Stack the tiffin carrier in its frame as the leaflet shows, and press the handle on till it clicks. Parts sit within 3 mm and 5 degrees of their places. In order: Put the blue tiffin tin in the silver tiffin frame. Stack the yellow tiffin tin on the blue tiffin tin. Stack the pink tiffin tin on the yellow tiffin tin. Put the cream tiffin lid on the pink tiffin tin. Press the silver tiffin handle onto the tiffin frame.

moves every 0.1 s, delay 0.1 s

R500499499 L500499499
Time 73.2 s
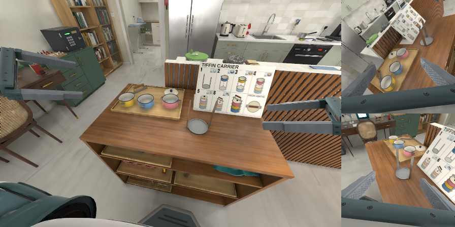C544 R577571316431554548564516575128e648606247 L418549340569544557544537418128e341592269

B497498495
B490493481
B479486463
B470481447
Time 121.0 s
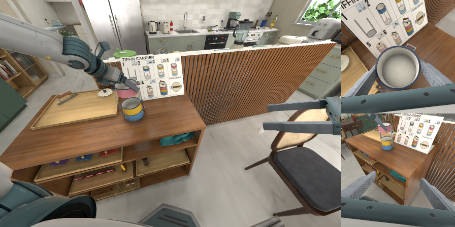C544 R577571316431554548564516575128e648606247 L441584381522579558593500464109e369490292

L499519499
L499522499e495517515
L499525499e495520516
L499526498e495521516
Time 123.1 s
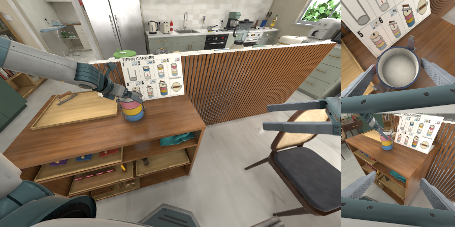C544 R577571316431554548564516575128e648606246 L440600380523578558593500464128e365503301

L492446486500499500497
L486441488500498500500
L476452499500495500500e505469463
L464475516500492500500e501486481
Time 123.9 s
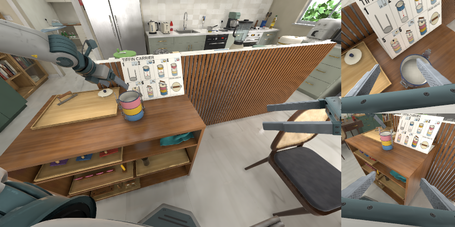C544 R577571316431554548564516575128e647606247 L424583386516578560597500475095e365491286

L447526544501487500491
L448527543501487501500
L448527544501487501490e501522528
L448527544501487501500e504521529
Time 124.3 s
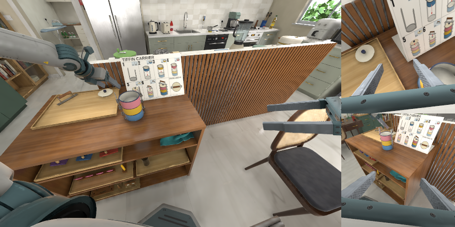C544 R577571316431554548564516575128e648606247 L408592400507578562599500489076e363498293

L447527544501487500490e506521530
L447527543501487500500e508522531
L448527543501487500491e510523533
L448527543501487501500
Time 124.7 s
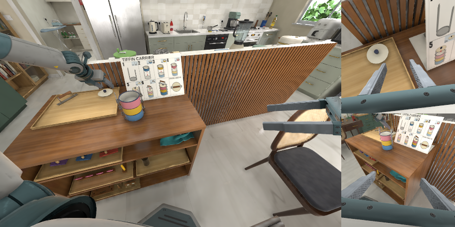C544 R577571316431554548564516575128e648606246 L392601413499578562600500502057e365504302

L451526542502487501492
L454524538502488501500
L462519532502490500497
L471514525501493500500
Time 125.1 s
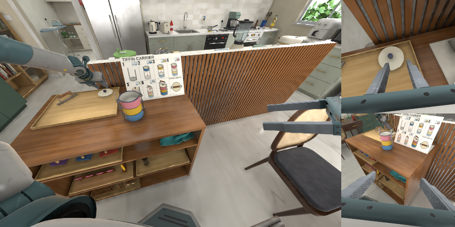C544 R577571316431554548564516575128e648606246 L377609426490578562599500516046e368512311

L481509517501495500500
L489504509
hold
hold
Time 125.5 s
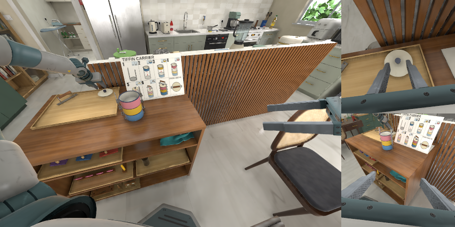C544 R577571316431554548564516575128e648606246 L370613432487578562598500521046e370517316

hold
hold
L499507505
L498515511
L496524517
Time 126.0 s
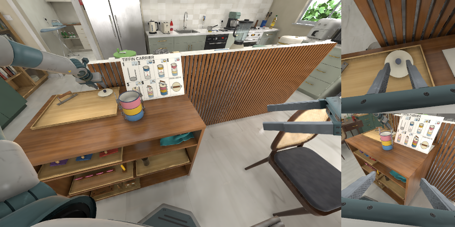C544 R577571316431554548564516575128e648606246 L370613433487577562598500521046e370518317

L496527520
L496525519500500500500
L496521516
L497513510
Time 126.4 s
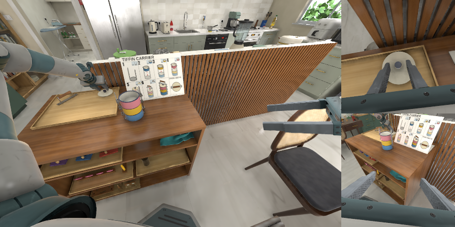C544 R577571316431554548564516575128e648606246 L369622439486578561598500521046e373525323

L499506505
hold
hold
hold
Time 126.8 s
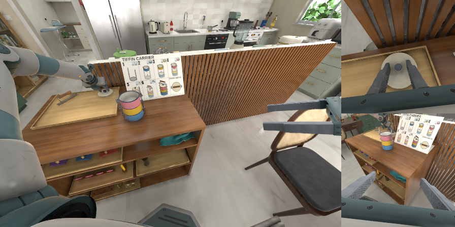C544 R577571316431554548564516575128e648606246 L368625441487578562598500521046e375529326

L500499499500500500460
L500499499500500500460
L500499499500500500460
hold
hold
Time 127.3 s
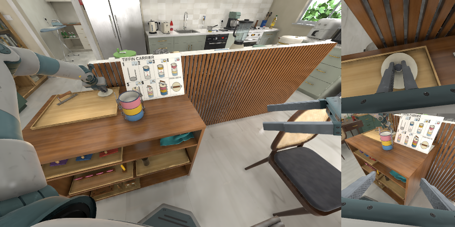C544 R577571316431554548564516575128e648606246 L368625441486578561598500521020e375529326

hold
hold
hold
L501499498
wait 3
L502488498
L503476497
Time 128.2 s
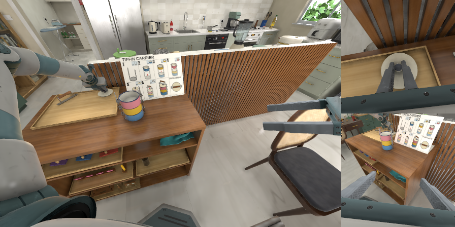C544 R577571316431554548564516575128e648606246 L368625441486578562598500521020e375529326

L509459492500501500500
L517449484500502500500
L529446474500504500500
L539448466500505500500
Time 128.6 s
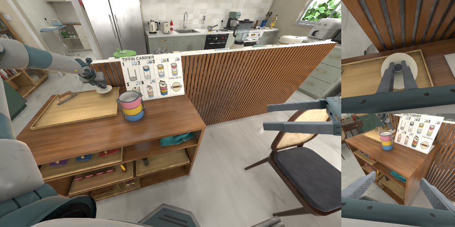C544 R577571316431554548564516575128e648606246 L371613439487577562598500520020e373523322

L546452460500506500500e494458469
L550455457500507500500
L551457455499508500500
L551458455499508500500
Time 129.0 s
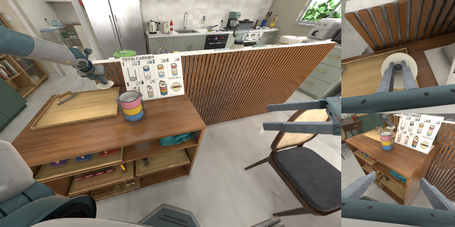C544 R577571316431554548564516575128e648606246 L385598427491577563599500514020e371509313

L551458455499508500500
L551459455499507500500
L552459455499507500500
L553459454499507500500
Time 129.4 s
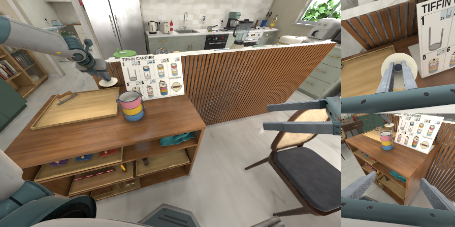C544 R577571316431554548564516575128e648606246 L401586414496577563600500506020e370498302

L554463453500508500500
L555468452500508500500e502480478
L557478450499508500500e499489484
L557486450499508500500e502490489
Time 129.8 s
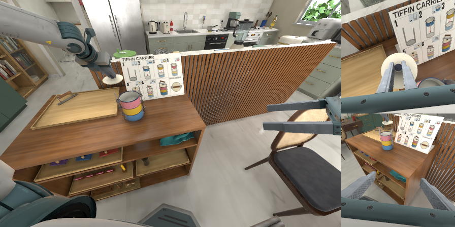C544 R577571316431554548564516575128e647606247 L417575400501577564600501498020e371490294

L555496452499508499500e505492495
L551502456500507499500e501501503
L542505464500506499500e500505507
L531506472e500505508
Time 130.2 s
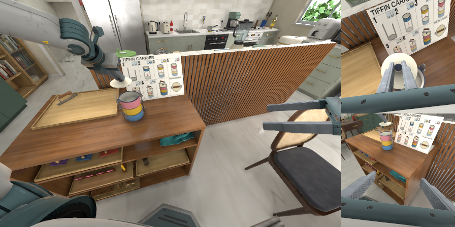C544 R577571316431554548564516575128e647606247 L434573386506577563599501490020e371487291

L518504483
hold
L503501496499501500500
hold
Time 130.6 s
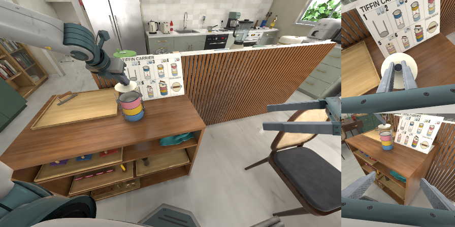C544 R577571316431554548564516575128e647606246 L440574381508577563599500487020e371488292

hold
hold
L499507499
L499517499
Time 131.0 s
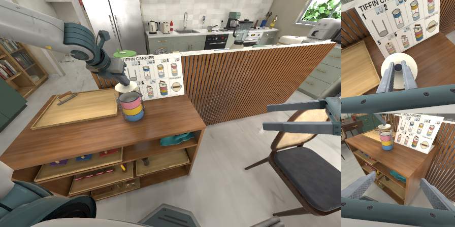C544 R577571316431554548564516575128e647606246 L440575380508578562599500487020e372488292

L499527499
L499532499501500500500
L499530499
L499525499
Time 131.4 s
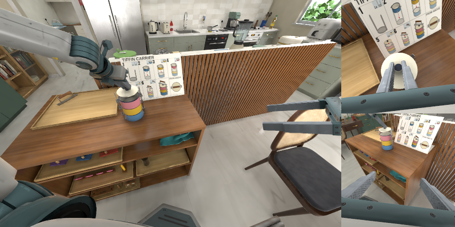C544 R577571316431554548564516575128e647606246 L440583381508578562599500487020e371491296

L500518499
L500514498
L500509498
hold
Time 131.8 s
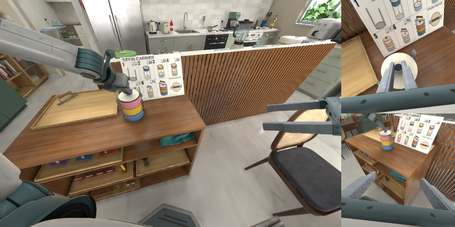C544 R577571316431554548564516575128e647606246 L440589380508578563599500487020e370496300

hold
hold
L500500499500500500526
hold
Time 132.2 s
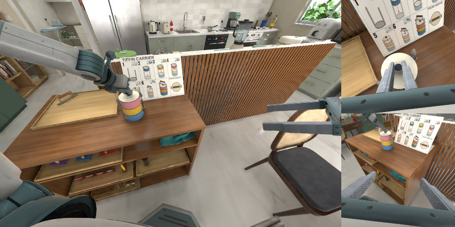C544 R577571316431554548564516575128e647606247 L440590381508577563599500487021e370497301

hold
hold
L499498498
L497490493
L493481488500500501500
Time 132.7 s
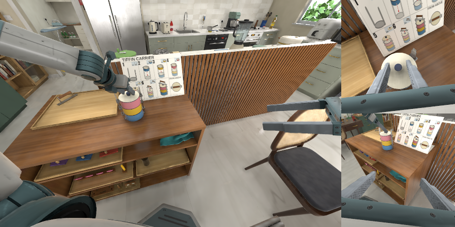C544 R577571316431554548564516575128e647606246 L440590380508577563599500487046e370497301

L480471486500501503500e489487468
L466467487500501505500e483488459
L449473495499502507500e478496457
L438481505498502508500e476504463
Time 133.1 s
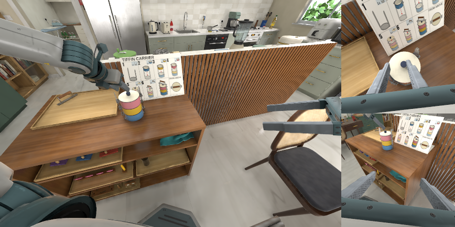C544 R577571316431554548564516575128e647606247 L434582377506577563599504486046e366494293

L430491514497502509500e477510471
L427497519497502510497e480513479
L426501521498502511500e483514485
L426503521498502511500e485514489
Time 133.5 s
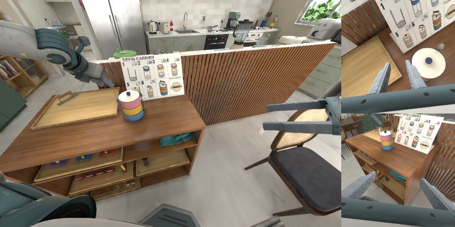C544 R577571316431554548564516575128e648606247 L413579381501580561598512483043e359496281

L427506522498502511500e487515493
L427509522498502511500e489515497
L427513522498502511500e491516501
L428516522498502511500e492516504
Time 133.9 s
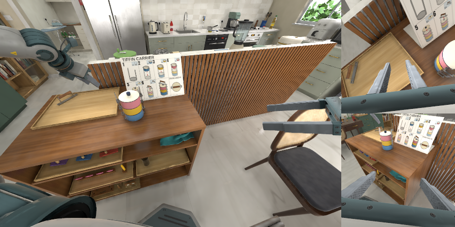C544 R577571316431554548564516575128e648606247 L390581388494581559595522480043e354501278

L429519521498502511500e492517507
L430522520498502511500e493519510
L430524520499502511500e494519512
L431526520499502511500e495521515
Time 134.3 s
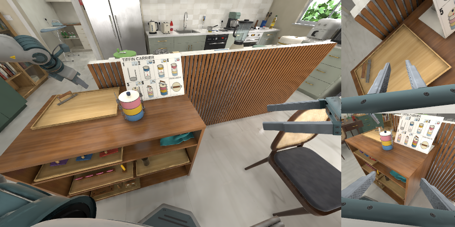C544 R577571316431554548564516575128e648606247 L369587395487581557592532476043e351507279

L431527520499502511500
L432527520498502511500
L432527520498502511500
L433527521499502511500
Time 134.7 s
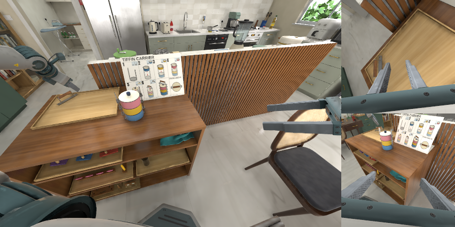C544 R577571316431554548564516575128e648606247 L347596402479580556587541473043e349514283

L433527520499502511500
L434526520499502511500
L437524518499502510500
L444521517499502509500
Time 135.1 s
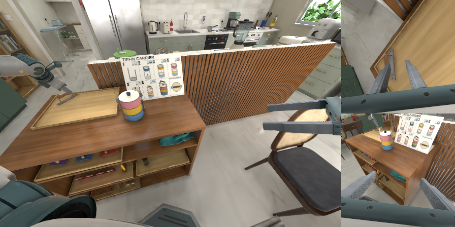C544 R577571316431554548564516575128e648606247 L326605408472579555581550470043e349522290

L455517513499501507500
L467512510500501506500
L480507506
hold
